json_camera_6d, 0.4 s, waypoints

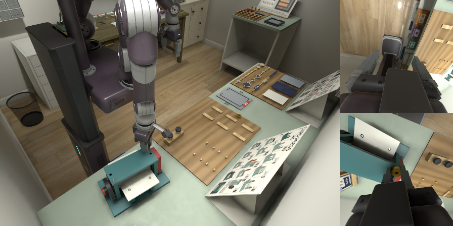R -95 134 830, -5 72 69, 31 -65 70, 25. L 4 -341 1129, -5 72 69, 70 52 -49, 94. Base. Camera 1679, 5 -72 -69
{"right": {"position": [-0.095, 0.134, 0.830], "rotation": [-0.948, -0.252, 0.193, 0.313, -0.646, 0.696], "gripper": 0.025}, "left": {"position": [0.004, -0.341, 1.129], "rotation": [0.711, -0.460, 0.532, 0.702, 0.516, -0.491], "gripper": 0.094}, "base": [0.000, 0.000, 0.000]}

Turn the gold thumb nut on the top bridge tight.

{"right": {"position": [-0.093, 0.133, 0.830], "rotation": [-0.504, -0.616, 0.605, 0.863, -0.320, 0.391], "gripper": 0.037}, "left": {"position": [0.005, -0.340, 1.129], "rotation": [0.711, -0.460, 0.532, 0.702, 0.517, -0.491], "gripper": 0.094}, "base": [0.000, 0.000, 0.000]}
